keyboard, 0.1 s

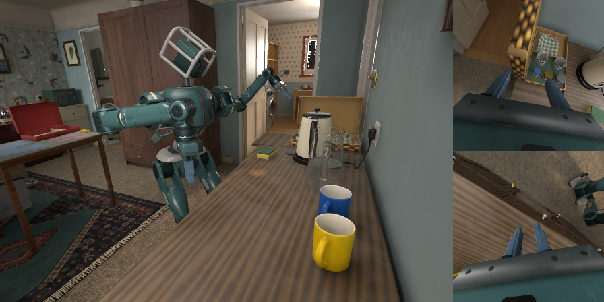R -124 305 662, 1 100 -1, -35 1 94, 25. L 391 170 1482, 63 72 -28, -38 -3 -92, 72. Base. Camera 413, -1 32 95, 100 4 0

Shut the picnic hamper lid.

L> d5 r3 w9
